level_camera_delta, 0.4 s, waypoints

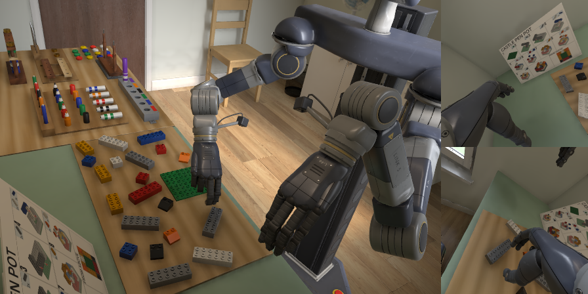R 44 622 712, 0 100 1, 18 1 -98, 49, tips 15 14 124, 24 78 126, 7 79 125, -10 40 66, -22 39 60. L 170 430 431, 0 100 0, 74 0 67, 96, tips 15 12 123, 21 -106 124, 4 -106 125, -13 -107 122, -28 -104 102. Base. Camera 718, 7 55 83, 99 -12 0

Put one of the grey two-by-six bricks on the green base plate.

R513522478499423499495t500503500i500500500m500498500r500500499l501500500 L500500500500500500500 B500500500
